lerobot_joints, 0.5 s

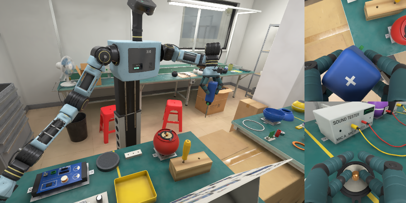R joints 2 32 37 50 -18 -10 136, 390 -792 67, 51 -77 -39, -84 -55 0, 5, tips 19 -10 132, 19 12 131, -19 14 132, -19 -14 132. L joints 69 53 -54 114 77 -98 113, 489 199 332, 26 -11 -96, -50 -86 -3, 30, tips 19 21 129, 19 -24 130, -19 -15 129, -19 12 127. Torso joints 914. Base. Camera 897 -499 614, -72 54 -43, 58 81 4
{"right_j1.pos": 2.0, "right_j2.pos": 32.4, "right_j3.pos": 36.7, "right_j4.pos": 50.0, "right_j5.pos": -18.1, "right_j6.pos": -9.6, "right_j7.pos": 135.8, "right_grip.pos": 5, "right_thumb_x.pos": 18.9, "right_thumb_y.pos": -9.7, "right_thumb_z.pos": 131.6, "right_index_x.pos": 18.6, "right_index_y.pos": 11.9, "right_index_z.pos": 131.2, "right_middle_x.pos": -18.6, "right_middle_y.pos": 14.2, "right_middle_z.pos": 131.8, "right_ring_x.pos": -18.6, "right_ring_y.pos": -13.5, "right_ring_z.pos": 132.1, "left_j1.pos": 69.0, "left_j2.pos": 53.2, "left_j3.pos": -54.1, "left_j4.pos": 113.7, "left_j5.pos": 77.0, "left_j6.pos": -97.8, "left_j7.pos": 113.0, "left_grip.pos": 27, "left_thumb_x.pos": 19.4, "left_thumb_y.pos": 21.4, "left_thumb_z.pos": 129.0, "left_index_x.pos": 18.6, "left_index_y.pos": -24.4, "left_index_z.pos": 130.5, "left_middle_x.pos": -18.6, "left_middle_y.pos": -15.5, "left_middle_z.pos": 128.5, "left_ring_x.pos": -18.6, "left_ring_y.pos": 12.1, "left_ring_z.pos": 126.8, "t1.pos": 913.9, "forward.pos": 0.0, "left.pos": 0.0, "turn_left.pos": 0.0}

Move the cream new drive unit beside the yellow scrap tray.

{"right_j1.pos": 2.1, "right_j2.pos": 32.5, "right_j3.pos": 36.7, "right_j4.pos": 49.7, "right_j5.pos": -18.2, "right_j6.pos": -9.5, "right_j7.pos": 135.8, "right_grip.pos": 0, "right_thumb_x.pos": 18.9, "right_thumb_y.pos": -2.7, "right_thumb_z.pos": 129.5, "right_index_x.pos": 18.6, "right_index_y.pos": 3.9, "right_index_z.pos": 128.7, "right_middle_x.pos": -18.6, "right_middle_y.pos": 7.8, "right_middle_z.pos": 129.2, "right_ring_x.pos": -18.6, "right_ring_y.pos": -5.2, "right_ring_z.pos": 128.6, "left_j1.pos": 69.1, "left_j2.pos": 53.2, "left_j3.pos": -54.0, "left_j4.pos": 113.7, "left_j5.pos": 77.1, "left_j6.pos": -98.0, "left_j7.pos": 113.1, "left_grip.pos": 13, "left_thumb_x.pos": 17.7, "left_thumb_y.pos": -0.6, "left_thumb_z.pos": 120.0, "left_index_x.pos": 18.6, "left_index_y.pos": 12.3, "left_index_z.pos": 111.7, "left_middle_x.pos": -18.6, "left_middle_y.pos": 11.4, "left_middle_z.pos": 113.5, "left_ring_x.pos": -18.6, "left_ring_y.pos": -10.3, "left_ring_z.pos": 114.6, "t1.pos": 913.9, "forward.pos": 0.0, "left.pos": 0.0, "turn_left.pos": 0.0}
